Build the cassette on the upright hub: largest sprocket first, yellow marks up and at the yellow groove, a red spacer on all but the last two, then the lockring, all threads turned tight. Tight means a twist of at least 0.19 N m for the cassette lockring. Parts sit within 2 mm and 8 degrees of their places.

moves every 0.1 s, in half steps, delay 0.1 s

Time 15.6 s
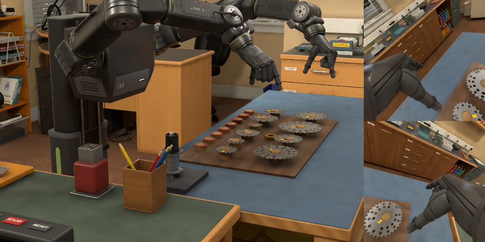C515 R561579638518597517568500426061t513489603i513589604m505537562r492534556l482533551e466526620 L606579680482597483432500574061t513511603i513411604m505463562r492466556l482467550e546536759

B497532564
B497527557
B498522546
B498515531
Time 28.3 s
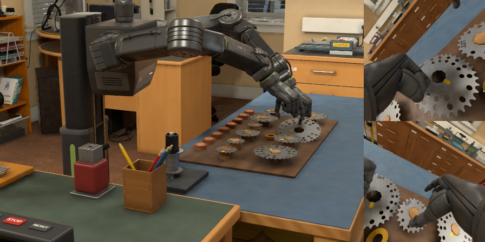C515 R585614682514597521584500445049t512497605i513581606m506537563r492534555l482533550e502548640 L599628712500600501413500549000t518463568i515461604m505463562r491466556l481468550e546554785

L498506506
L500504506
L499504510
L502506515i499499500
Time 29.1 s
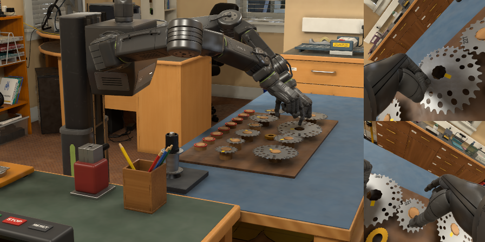C515 R585614681514597521584500445049t512497605i513581606m506537563r492534555l482533550e502548640 L600629714501600500413500549000t518463568i515461604m505463562r491466556l481468550e546554787

hold
hold
Li499496501
hold
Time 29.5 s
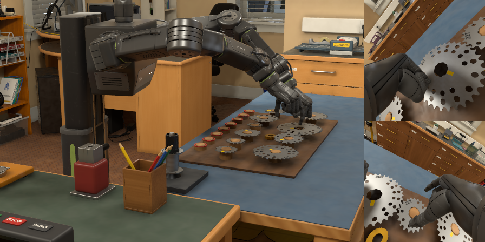C515 R585614682514597521584500445049t512497605i513581606m506537563r492534555l482533550e502548640 L601629716501600500413500549000t518463568i515461604m505463562r491466556l481468550e546554788

hold
hold
R505512512500496500500t501494499i500506499 L499502504495502505500i499495501
R513526522502490499500 L499502504490506508500
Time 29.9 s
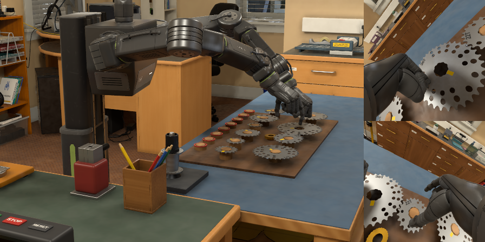C515 R585614682514597521584500445049t512497605i513581606m506537563r492534555l482533550e502548640 L601629716501600500413500549000t518463568i515461604m505463562r491466556l481468550e546554788

R522540535505484497500t500495499 L499502504485508510500
R526550540505480495500e526534526 L499502504483510510500i499495502
R526556542505480497500 L499502504483510510500
R521558537505482497500 L499502504482510512500i499495502e501522519
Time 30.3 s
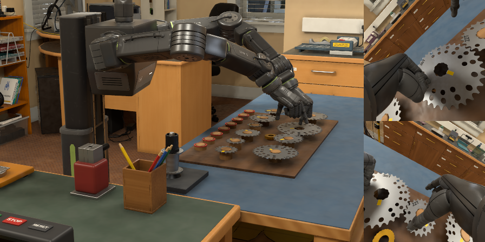C515 R588619686513596524587500451058t513492604i513587605m506537563r492534555l482533550e505552642 L601629716496600494415500553000t518463568i515461604m505463562r491466556l481468550e546556791

R514556526 L499502504482510512500
R506552514 L499502502482510512500
R502542507 L499502502482510512500
R499532502 L499500502485510510500
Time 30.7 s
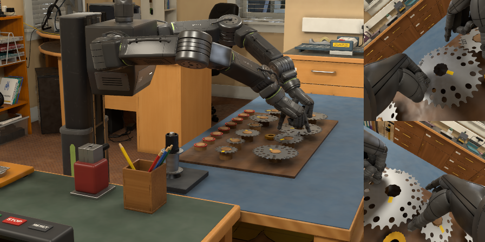C515 R591628691512596527591500458058t512491604i513587605m506537563r492534555l482533550e508557646 L601629716489598485418500557000t518463568i514459605m505463562r491466556l481468550e546560794

R501520504 L499500502488506507500
R502510509 L499500502493504504500
R505504514 L499500504
R504500518 L498500506i499497501
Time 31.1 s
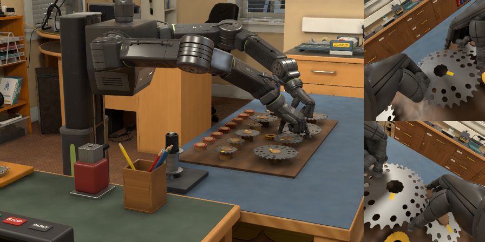C515 R591632692512596527591500458058t512491604i513587605m506537563r492534555l482533550e509560647 L601629716484596479420500561000t518463568i514459605m505463562r491466556l481468550e546564797

R505500520 L501500511
R504498524 L502500515
R506498524t502501500 L502500517
R504498524 L504500518
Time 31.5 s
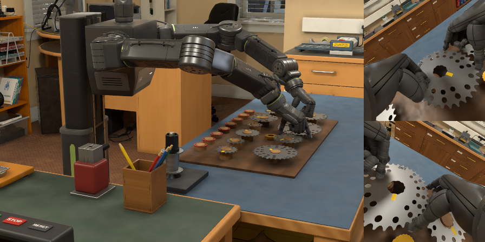C515 R592632694512596527591500458059t511491604i512588604m506537563r492534555l482533550e510561649 L602629717483596478421500561000t518463568i514459605m505463562r491466556l481468550e546564798

R505500520 L502500517i500499500
R502500515 L500502515
R501500511i502498501
Rt502500500
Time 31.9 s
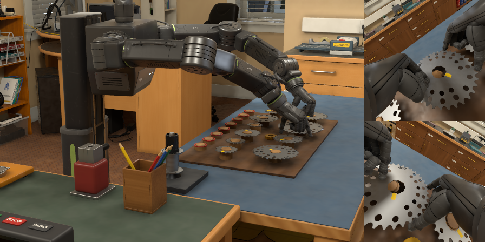C515 R593632697512596527591500458058t512492603i512588604m506537563r492534555l482533550e511561651 L603629720484596478421500561000t518463568i514457605m505463562r491466556l481468550e546565800

hold
Li500501500
Ri502497501
Rt502501500 Li500501500
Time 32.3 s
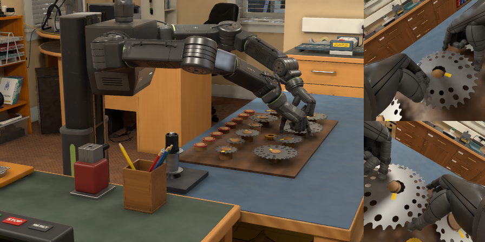C515 R593632698512596527591500458059t513491603i512588604m506537563r492534555l482533550e512562651 L603629721484596478421500561000t518463568i514457605m505463562r491466556l481468550e546565800

Rt502502500 L498500501i500502500
R498498508t501503500 L496500505i500502499
R499498512t501503501 L498498508
R498498516t501503501i500498501e506496514 L497498512
